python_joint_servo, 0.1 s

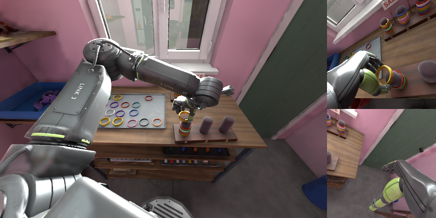R joints 115 69 -71 97 87 -98 26, 451 -386 354, 0 0 -100, 100 0 0, 96, tips 15 -12 123, 21 106 124, 4 106 125, -13 107 122, -28 104 102. L joints 111 19 -104 109 -102 100 -54, 459 73 147, -1 0 -100, -76 -65 0, 52, tips 15 -12 125, 21 -80 126, 3 -79 125, -12 -74 121, -28 -90 109. Torso joints 317. Base. Head 23 43. Camera 99 29 511, 67 29 -68, 39 -92 0
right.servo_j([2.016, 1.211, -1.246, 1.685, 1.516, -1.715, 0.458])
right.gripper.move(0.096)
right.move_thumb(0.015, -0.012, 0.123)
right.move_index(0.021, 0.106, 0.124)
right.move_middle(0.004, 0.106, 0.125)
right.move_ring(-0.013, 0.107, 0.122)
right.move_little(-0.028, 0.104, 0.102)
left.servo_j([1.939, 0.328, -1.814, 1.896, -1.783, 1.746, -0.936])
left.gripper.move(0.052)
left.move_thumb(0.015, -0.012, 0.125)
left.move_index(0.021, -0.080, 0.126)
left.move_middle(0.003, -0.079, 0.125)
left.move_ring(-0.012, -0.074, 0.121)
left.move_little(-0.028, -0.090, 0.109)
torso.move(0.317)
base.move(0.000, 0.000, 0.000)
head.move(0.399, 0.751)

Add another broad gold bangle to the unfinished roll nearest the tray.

right.servo_j([2.016, 1.209, -1.246, 1.686, 1.517, -1.715, 0.461])
left.servo_j([1.968, 0.288, -1.846, 1.871, -1.753, 1.710, -0.921])
left.gripper.move(0.038)
left.move_thumb(0.016, -0.024, 0.124)
left.move_index(0.021, -0.073, 0.125)
left.move_middle(0.004, -0.075, 0.124)
left.move_ring(-0.012, -0.073, 0.121)
